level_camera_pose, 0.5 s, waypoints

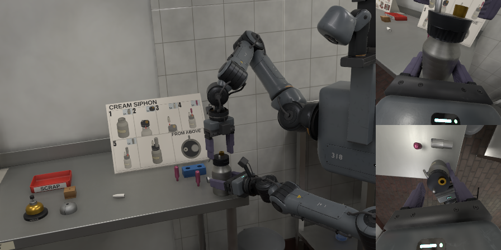R 75 500 1212, 0 100 0, 88 0 48, 70. L 72 605 1215, -67 14 72, 73 0 68, 70. Base. Camera 1504, -2 31 95, 100 8 0
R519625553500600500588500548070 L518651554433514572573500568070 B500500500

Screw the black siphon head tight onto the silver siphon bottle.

R519627553500600500509500600070 L518651554433514572573500568060
